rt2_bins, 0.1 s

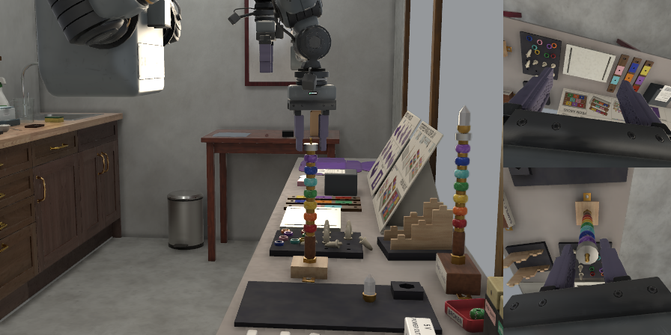R 415 20 1078, 0 0 -100, -99 -13 0, 38. L 295 446 1233, 0 0 -100, 0 100 0, 94. Base. Camera 409 -1334 1242, -9 98 -15, 100 9 0

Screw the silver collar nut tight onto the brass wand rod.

0 128 128 129 128 128 169 152 128 128 128 128 128 128 0 128 128 128
